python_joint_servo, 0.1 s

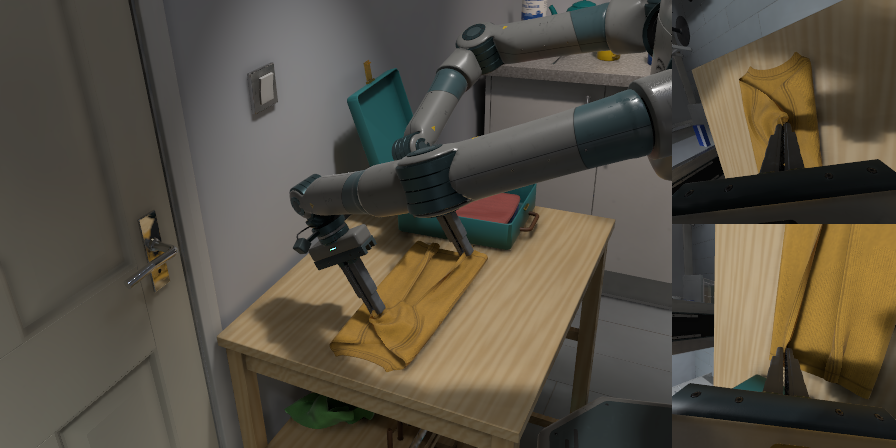R joints 78 25 -112 91 -71 69 -16, 469 -86 32, -47 13 -87, 84 -23 -49, 4. L joints 75 15 -103 53 100 -95 -67, 620 176 40, -48 12 -87, 84 -22 -49, 3. Torso joints 753. Base. Camera 343 1317 858, 26 -85 -47, -96 -25 -7
right.servo_j([1.362, 0.437, -1.947, 1.594, -1.246, 1.207, -0.284])
right.gripper.move(0.004)
left.servo_j([1.315, 0.262, -1.793, 0.922, 1.752, -1.659, -1.166])
left.gripper.move(0.003)
torso.move(0.753)
base.move(0.000, 0.000, 0.000)

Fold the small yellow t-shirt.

right.servo_j([1.357, 0.434, -1.945, 1.581, -1.236, 1.214, -0.298])
left.servo_j([1.302, 0.238, -1.797, 0.871, 1.748, -1.667, -1.190])
left.gripper.move(0.004)
